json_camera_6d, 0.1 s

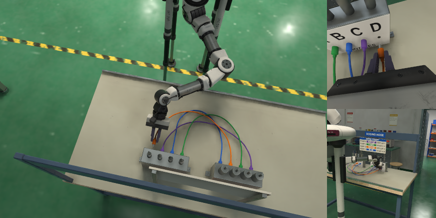R -43 152 1276, -18 93 33, -98 -21 5, 16. Base. Camera 2149, 1 -41 -91
{"arm": {"position": [-0.043, 0.152, 1.276], "rotation": [-0.120, 0.316, -0.941, -0.977, -0.207, 0.055], "gripper": 0.016}, "base": [0.000, 0.000, 0.000]}

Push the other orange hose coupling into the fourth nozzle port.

{"arm": {"position": [-0.044, 0.156, 1.274], "rotation": [-0.120, 0.316, -0.941, -0.977, -0.207, 0.055], "gripper": 0.000}, "base": [0.000, 0.000, 0.000]}
